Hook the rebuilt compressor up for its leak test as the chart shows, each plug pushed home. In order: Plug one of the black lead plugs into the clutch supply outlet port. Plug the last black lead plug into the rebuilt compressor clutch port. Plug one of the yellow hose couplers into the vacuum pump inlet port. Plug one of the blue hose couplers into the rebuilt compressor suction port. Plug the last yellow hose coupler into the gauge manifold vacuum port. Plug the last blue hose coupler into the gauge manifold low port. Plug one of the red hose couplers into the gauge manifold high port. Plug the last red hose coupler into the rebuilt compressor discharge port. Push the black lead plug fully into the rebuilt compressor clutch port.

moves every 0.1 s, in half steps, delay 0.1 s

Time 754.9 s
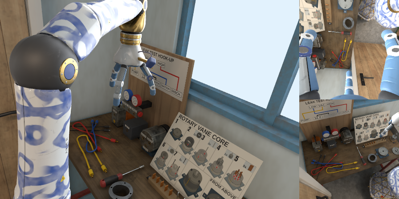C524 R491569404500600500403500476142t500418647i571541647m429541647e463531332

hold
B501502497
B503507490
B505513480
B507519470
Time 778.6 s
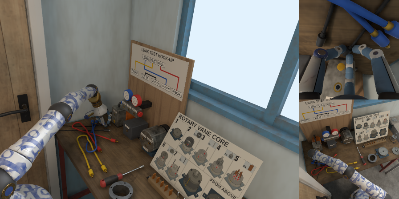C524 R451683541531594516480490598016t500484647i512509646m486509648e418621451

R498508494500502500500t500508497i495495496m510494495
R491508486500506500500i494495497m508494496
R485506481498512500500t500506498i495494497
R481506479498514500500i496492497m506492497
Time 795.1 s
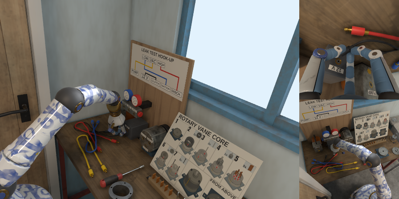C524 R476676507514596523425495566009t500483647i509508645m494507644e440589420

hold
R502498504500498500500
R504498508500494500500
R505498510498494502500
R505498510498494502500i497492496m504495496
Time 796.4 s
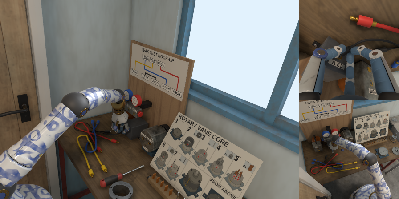C524 R479675512511597523419495559009t500483647i509508644m494507644e443596424

R510500507
Rt500510495i495492496m505494496
R498498498t500512494i493490495m507493495
hold
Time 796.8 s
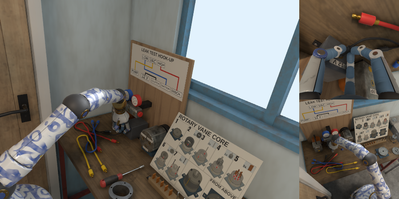C524 R480675513510597523419495558009t500484647i509508644m495507643e444598425

hold
hold
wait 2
R504500502t500513494i493490495m507492495
R506500504
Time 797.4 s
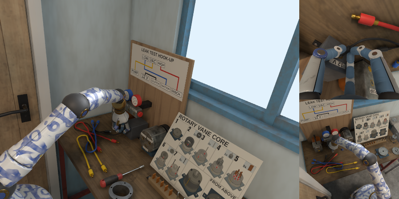C524 R480675512511597523419495558008t500484647i509507644m495507643e443597425

R508500506i493490494
R508500508i492490494
R508498508
hold
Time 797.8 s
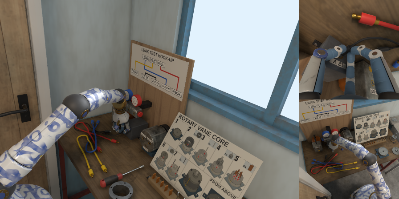C524 R480675513510597523419495558008t500484646i510508645m496507643e444598425

R508500506
hold
Rt500512494i490489492m505491495
R502500502
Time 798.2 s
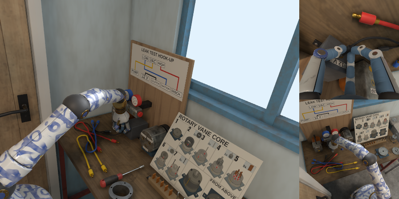C524 R480675513510597523419495558008t500485646i510508645m497507643e444598426

R500500498
R498502498
R496502498
hold
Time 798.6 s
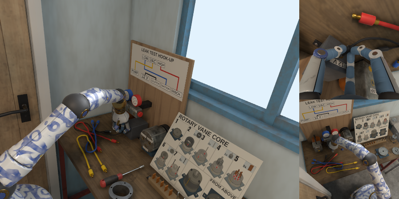C524 R480675513510597523419495558008t500485646i509508644m496507644e443597425

R498502500i492490494
hold
Rt500511495i493491495m505493496
Rt500512494i492490494m506492495
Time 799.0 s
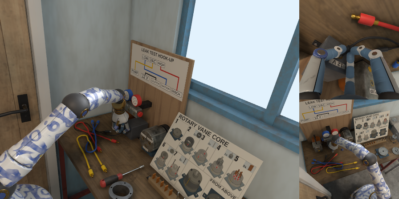C524 R480675512511597523419495558007t500484646i509507644m495507644e443596425

hold
hold
R504500504
R508500506
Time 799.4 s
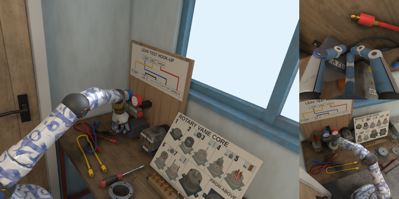C524 R480675512511597523419495558007t500484646i509507645m495506644e443596425

R508500508
R500500500
hold
hold
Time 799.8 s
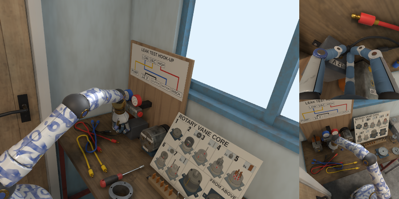C524 R480675513511597523419495558007t500484646i509507645m495507644e443597425

hold
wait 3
R502498502
R504498502
R506498504
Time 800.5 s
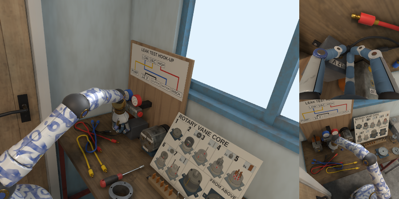C524 R480675513510597523419495558007t500484646i509507645m495507644e443597425

R510498505
hold
Ri491489492
hold
hold
